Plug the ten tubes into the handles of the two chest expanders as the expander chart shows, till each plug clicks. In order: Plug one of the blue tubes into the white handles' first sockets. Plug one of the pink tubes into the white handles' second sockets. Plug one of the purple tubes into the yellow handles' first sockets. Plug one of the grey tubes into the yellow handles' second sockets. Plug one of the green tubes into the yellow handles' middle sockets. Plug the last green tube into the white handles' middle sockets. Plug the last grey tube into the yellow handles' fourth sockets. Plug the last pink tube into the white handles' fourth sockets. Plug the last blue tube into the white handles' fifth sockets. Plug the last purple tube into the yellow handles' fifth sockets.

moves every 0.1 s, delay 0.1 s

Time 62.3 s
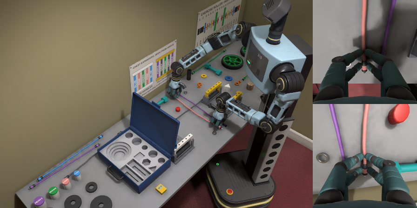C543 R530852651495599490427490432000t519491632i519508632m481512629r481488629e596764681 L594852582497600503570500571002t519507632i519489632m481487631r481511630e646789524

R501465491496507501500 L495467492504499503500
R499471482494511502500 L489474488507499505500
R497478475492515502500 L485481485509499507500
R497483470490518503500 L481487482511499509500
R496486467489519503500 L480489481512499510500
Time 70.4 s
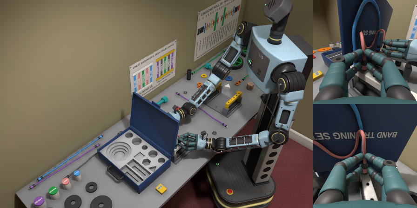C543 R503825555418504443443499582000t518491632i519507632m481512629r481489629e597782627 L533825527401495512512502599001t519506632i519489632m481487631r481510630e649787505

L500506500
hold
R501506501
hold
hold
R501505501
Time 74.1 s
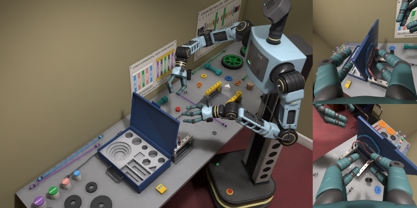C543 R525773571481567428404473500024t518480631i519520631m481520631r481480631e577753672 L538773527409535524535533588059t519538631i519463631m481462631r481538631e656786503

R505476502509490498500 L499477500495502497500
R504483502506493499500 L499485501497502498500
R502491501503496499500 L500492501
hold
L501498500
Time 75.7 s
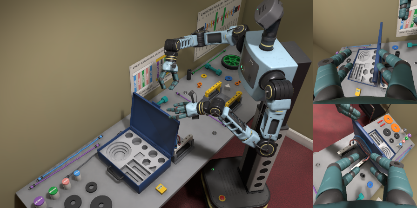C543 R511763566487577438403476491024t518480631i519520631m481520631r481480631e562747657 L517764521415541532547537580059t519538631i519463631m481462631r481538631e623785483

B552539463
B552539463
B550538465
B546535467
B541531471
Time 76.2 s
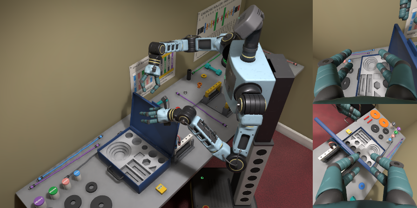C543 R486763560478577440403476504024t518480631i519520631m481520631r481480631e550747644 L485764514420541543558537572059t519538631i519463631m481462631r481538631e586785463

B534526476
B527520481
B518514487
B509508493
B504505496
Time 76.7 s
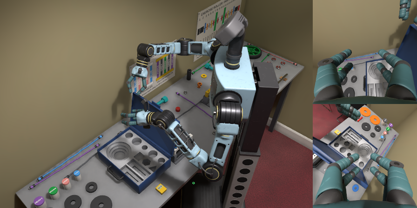C543 R470764558474577442404476513024t518480631i519520631m481520631r481480631e541747637 L466764513424542550564537567059t519538631i519463631m481462631r481538631e562785453

B506509494
B512518488
B519528482
B525536477
B529542473
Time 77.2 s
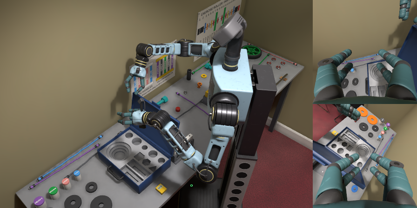C543 R468763558471577443404476516024t518480631i519520631m481520631r481480631e539747631 L462763513425541552566538565059t519538631i519463631m481462631r481538631e552785447

B533547469
B536551466
B537553465
B537553465
B537552466
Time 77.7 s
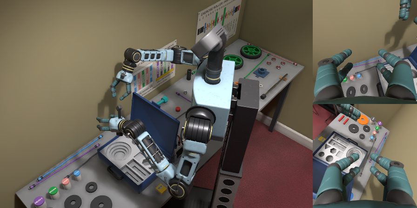C543 R448763548465577447407476528024t518480631i519520631m481520631r481480631e530747614 L437764504433541561574537556059t519538631i519463631m481462631r481538631e521785430

B535549468
B531544471
B526538475
B521531480
B515523486
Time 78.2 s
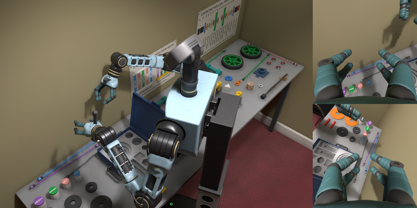C543 R429764542459577452411476538024t518480631i519520631m481520631r481480631e519747598 L413764499440541569580537547059t519538631i519463631m481462631r481538631e489785416

B509514491
B504506496
B502507496
B504516491
B507528484
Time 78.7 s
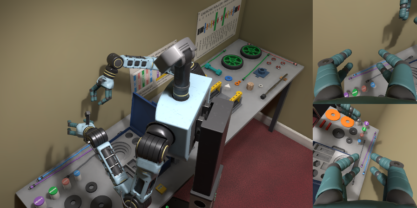C543 R425763541457577453412476541024t518480631i519520631m481520631r481480631e516747593 L407764499443541571582537545059t519538631i519463631m481462631r481538631e480785412

B511538478
B513546473
B515552470
B517557467
B518560464
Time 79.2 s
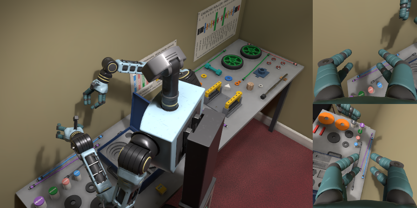C543 R416763533453577457416476549024t518480631i519520631m481520631r481480631e511747577 L394764492449541575585537537059t519538631i519463631m481462631r481538631e460785400

B519561463
B519561464
B517558466
B515554469
B514548473
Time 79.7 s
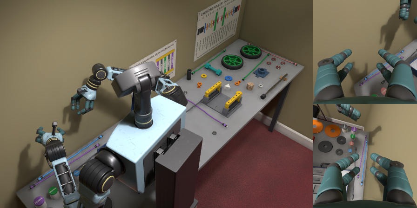C543 R404763524448577463423476559024t518480631i519520631m481520631r481480631e503747554 L377764487459541581589537527059t519538631i519463631m481462631r481538631e428785386

B512540477
B509530482
B506520488
B503510494
R504499501
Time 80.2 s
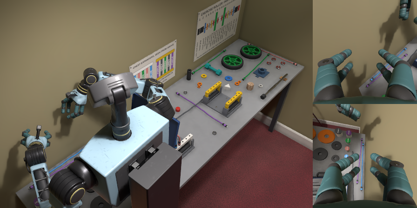C543 R393764518445577468428476566024t518480631i519520631m481520631r481480631e496747541 L363764483466541585591537518059t519538631i519463631m481462631r481538631e407785380

hold
hold
hold
hold
R500503499501500499500 L498504498498501500500t500507500i500492500m500492500r500508500
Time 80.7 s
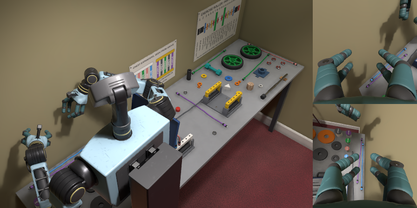C543 R394763518445577468429476566024t518480631i519520631m481520631r481480631e495747541 L364764484467541585591537518059t519538631i519463631m481462631r481538631e407785379

R502507500501501497500 L498509498496502500500
R503514502502501494500 L496517498492504501500
R503521504504502492500 L493525498488506501500
R502528505505502489500 L489533498484508501500
R502532506506503488500 L487539497482510501500t500501500
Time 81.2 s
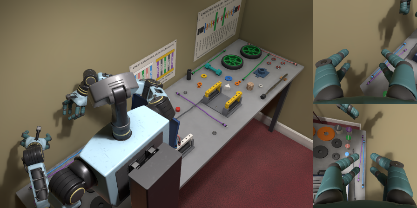C543 R394768519449581471428479566024t518480631i519520631m481520631r481480631e494747541 L362770483470548582592539511073t519545631i519455631m481455631r481545631e404784378

R503534506506503487500 L487542497481511501500
R504534506506503486500 L488542497480511501500
R505534506506503486500 L488542497480510501500
R504535506506503486500 L487542497480510501500
R505536507506503487500 L487542496480510501500
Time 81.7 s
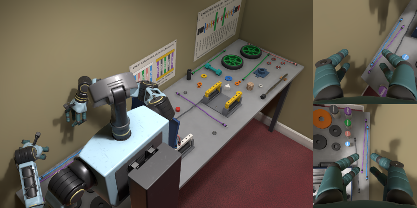C543 R395782522464591479427486567024t518480631i519520631m481520631r481480631e489748539 L356787482480568571591540488075t519546631i519455631m481455631r481545631e394780379

R505538508506503488500 L487542495480510501500
R508541511506503490500 L486541493480510501500
R510544513505503491500 L485541491480511501500
R512547516504503493500 L485541489480511501500
R513549518503503494500 L484541488481511500500
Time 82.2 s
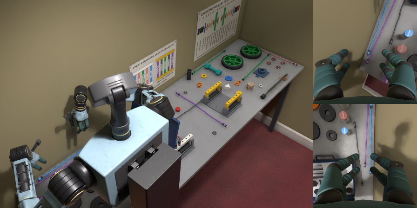C543 R397799526480597488429494570024t518480631i519520631m481520631r481480631e484751536 L350806480489586549587533462075t519546631i519455631m481455631r481545631e387776385

R513551519503503495500e498509494 L484541487481510500500
R513551519503503495500 L484541487481511500500
R514551519503503495500 L484542487480511501500
R514550518503503495500 L484541487481511501500
R513547517503503495500 L485538488482510501500
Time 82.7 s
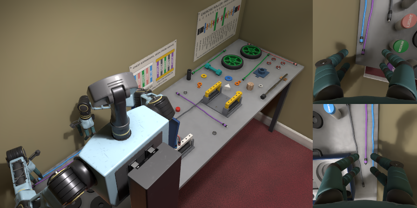C543 R403824536490599494432498573024t518480631i519520631m481520631r481480631e484756533 L342828473496598520577516438075t519546631i519455631m481455631r481545631e382771395

R511541514503503496500 L487533489485508501500
R509531511502502497500 L490525492488506501500
R507521507501502498500 L494516494492504501500
R504511503501501499500 L498508497496503501500
hold
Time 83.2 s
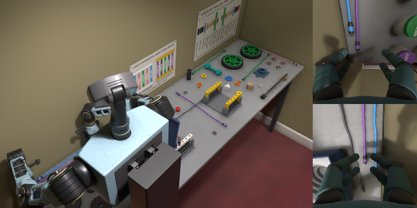C543 R407841542497600496435501576024t518480631i519520631m481520631r481480631e480760528 L337842469498600499569501428075t519546631i519455631m481455631r481545631e381767409

hold
L501499499
hold
hold
R501499497 L502499497 B502499500
R503499493 L504499493 B505497500
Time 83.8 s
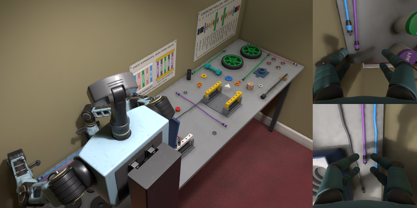C543 R407843543497600497435500576024t518480631i519520631m481520631r481480631e479760528 L336843468497600497568500427075t519546631i519455631m481455631r481545631e381766410

R504499490 L505499490 B508496500
R505500489 L505499488 B510495500
R506500488 L505500487 B511495500
R506500487 L505499487 B510495500
R505499489 L505499489 B507496500
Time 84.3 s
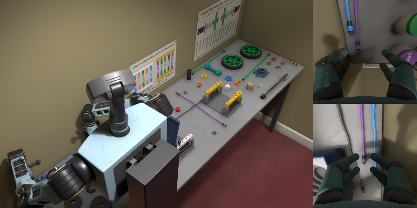C543 R407842543497600497435500576024t518480631i519520631m481520631r481480631e480761533 L336843469497600497568500427075t519546631i519455631m481455631r481545631e379769408

R504498493 L504499492 B504498500
hold
R501499497
hold
hold
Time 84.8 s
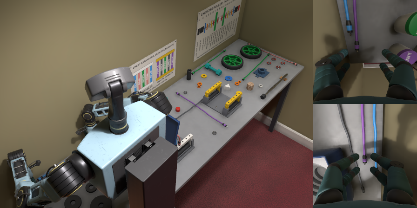C543 R407842543497600497435500576024t518480631i519520631m481520631r481480631e481762536 L336843468497600497568500427075t519546631i519455631m481455631r481545631e379770407

hold
hold
hold
R501505499 L501505498
R501513499500499500500 L501513498
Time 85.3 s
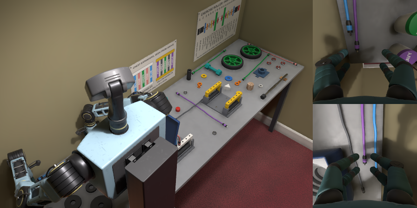C543 R407843543497600497435500576024t518480631i519520631m481520631r481480631e481762535 L336843468497600497568500427075t519546631i519455631m481455631r481545631e379770407

R501523499500498500500 L500522497500501500500
R501529499 L500528497
R501529498 L500527497
R500525498 L500521498
R501516499 L501513499500500501500
